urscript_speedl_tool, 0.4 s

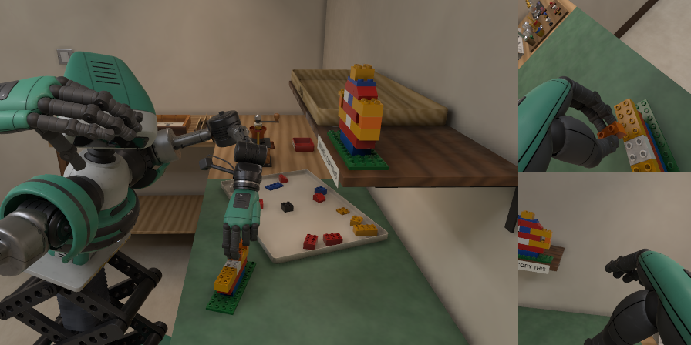R -193 157 470, 65 70 30, 76 -59 -27, 96, tips 15 -12 123, 21 106 124, 4 106 125, -13 107 122, -28 104 102. L -51 505 754, -2 100 0, 15 1 99, 10, tips 15 -35 124, 24 -60 125, 7 -59 125, -10 -42 56, -22 -41 51. Base. Camera 621, 0 39 92, 100 -1 0

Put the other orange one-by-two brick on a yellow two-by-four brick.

speedl(in_tool([0.000, 0.000, 0.000, 0.00, 0.00, 0.00]), a=5) # right
rq_move(0) # right
set_thumb([0.000, 0.000, 0.000]) # right
set_index([0.000, 0.000, 0.000]) # right
set_middle([0.000, 0.000, 0.000]) # right
set_ring([0.000, 0.000, 0.000]) # right
set_little([0.000, 0.000, 0.000]) # right
speedl(in_tool([0.026, -0.105, 0.030, 0.00, 0.00, 0.20]), a=5) # left
rq_move(255) # left
set_thumb([0.000, 0.000, 0.000]) # left
set_index([0.000, 0.000, 0.000]) # left
set_middle([0.000, 0.000, 0.000]) # left
set_ring([0.000, 0.000, 0.000]) # left
set_little([0.000, 0.000, 0.000]) # left
set_base([0.000, 0.000, 0.000])
